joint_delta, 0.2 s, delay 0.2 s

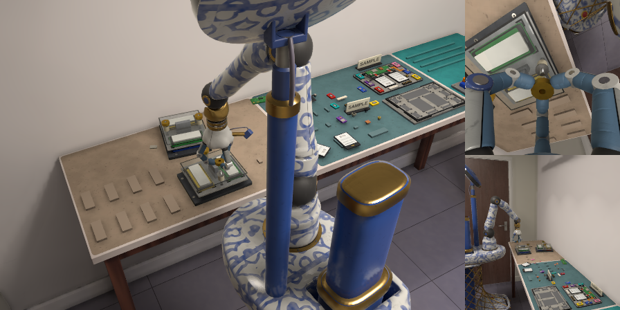R joints 41 9 49 133 -10 42 -101, 372 29 121, 0 0 -100, -44 90 0, 24, tips 0 -20 131, 17 10 132, -18 10 132. Torso joints 550. Base. Camera -546 564 1046, 65 -41 -64, -56 -83 -4

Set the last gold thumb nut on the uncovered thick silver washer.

R485525488509470474527485t500504498i495498497m505497497 B500500500
